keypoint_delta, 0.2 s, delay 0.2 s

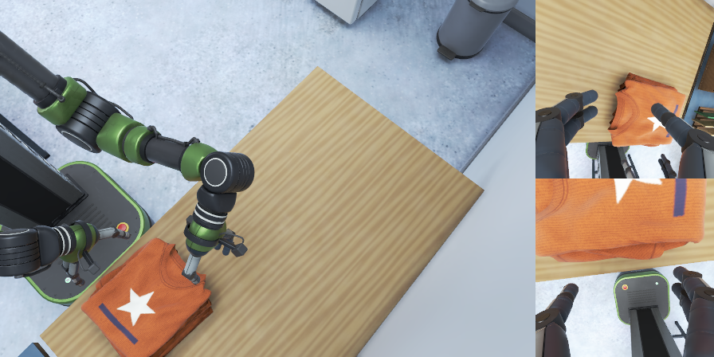R -382 996 176, 10 99 -9, -70 1 -71, 124, tips 0 -71 146, 12 70 147, -12 70 146. L -118 895 147, -5 94 -32, -55 -30 -78, 70, tips 0 44 146, 12 -43 147, -12 -43 146. Base. Camera 1102, 0 94 35, 100 -1 0

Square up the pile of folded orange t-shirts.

R506543501488502504494501511i500500500m500500500 L500500500497499496502501503t500500500i500500500m500501500
